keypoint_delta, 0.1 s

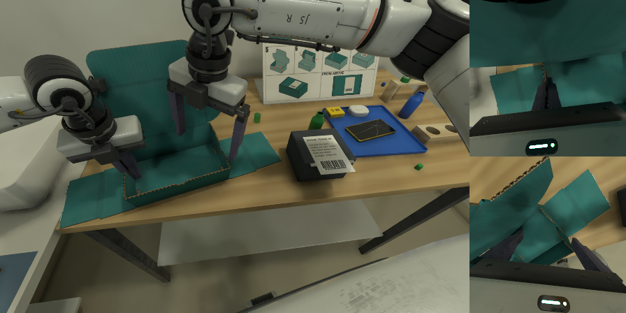R -66 312 321, -13 99 4, 89 13 -44, 128. L -250 387 287, -6 98 17, 94 0 33, 3. Base. Head -17 49. Camera 404, 0 75 66, 100 0 0

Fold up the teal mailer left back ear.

R514488492517493541466503472 L500513502506499501497500498 B500500500
